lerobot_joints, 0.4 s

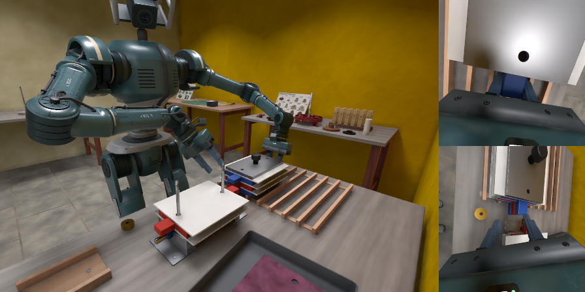R joints 66 36 -95 124 30 -63 -8, 402 -11 117, 47 40 -78, 80 18 58, 48. L joints 61 50 -80 83 88 -69 -68, 485 258 39, -3 -26 -96, -99 11 0, 32. Torso joints 467. Base. Camera 828 -519 406, -59 74 -31, 78 63 2
{"right_j1.pos": 65.8, "right_j2.pos": 35.5, "right_j3.pos": -95.3, "right_j4.pos": 124.2, "right_j5.pos": 30.2, "right_j6.pos": -63.1, "right_j7.pos": -8.2, "right_grip.pos": 44, "left_j1.pos": 60.6, "left_j2.pos": 50.0, "left_j3.pos": -79.5, "left_j4.pos": 82.6, "left_j5.pos": 87.6, "left_j6.pos": -69.1, "left_j7.pos": -67.7, "left_grip.pos": 29, "t1.pos": 467.1, "forward.pos": 0.0, "left.pos": 0.0, "turn_left.pos": 0.0}

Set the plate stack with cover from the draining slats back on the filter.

{"right_j1.pos": 70.7, "right_j2.pos": 28.1, "right_j3.pos": -89.1, "right_j4.pos": 106.6, "right_j5.pos": 62.2, "right_j6.pos": -67.9, "right_j7.pos": -12.4, "right_grip.pos": 44, "left_j1.pos": 60.5, "left_j2.pos": 49.9, "left_j3.pos": -79.6, "left_j4.pos": 82.4, "left_j5.pos": 87.4, "left_j6.pos": -68.7, "left_j7.pos": -67.2, "left_grip.pos": 0, "t1.pos": 467.0, "forward.pos": 0.0, "left.pos": 0.0, "turn_left.pos": 0.0}
